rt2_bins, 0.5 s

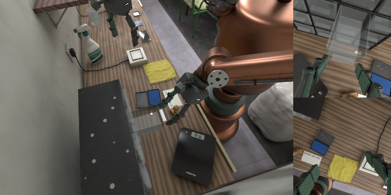R 569 -404 344, 0 0 -100, 12 -99 0, 110. L 661 -72 200, 47 -26 -85, -49 -87 0, 68. Camera 899 102 746, -35 -44 -83, -71 70 -7

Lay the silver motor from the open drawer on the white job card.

0 166 208 117 130 129 195 158 110 166 132 128 128 127 129
